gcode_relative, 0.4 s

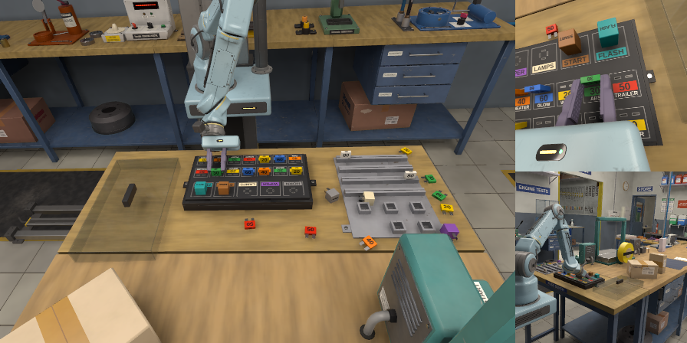R 558 34 917, 83 -3 -56, -3 -100 1, 26. Base. Camera 1229 185 1485, -75 -3 -66, 1 100 -5

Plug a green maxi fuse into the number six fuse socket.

G91 G1 X0.1 Y-1.5 Z4.5 A0.0 B0.3 C0.0 S41.3
